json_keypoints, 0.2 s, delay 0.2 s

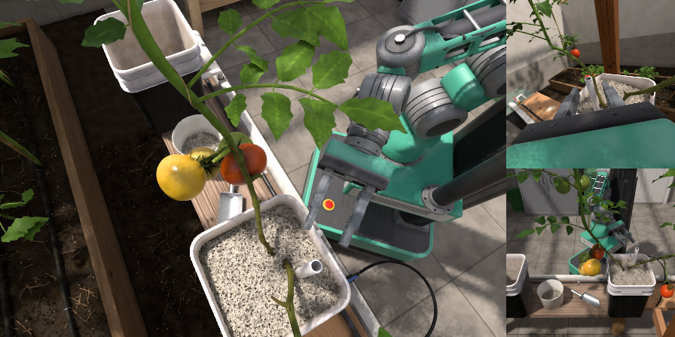R 282 418 430, 14 95 -27, 99 -14 0, 52. Camera 382 553 886, 10 -41 -91, -95 -30 3
{"arm": {"points": [265.7, 303.6, 462.3, 246.8, 423.0, 429.6, 318.0, 412.6, 429.7]}}

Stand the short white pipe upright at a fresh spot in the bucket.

{"arm": {"points": [266.3, 314.5, 458.6, 247.6, 434.0, 426.3, 318.8, 423.6, 426.6]}}
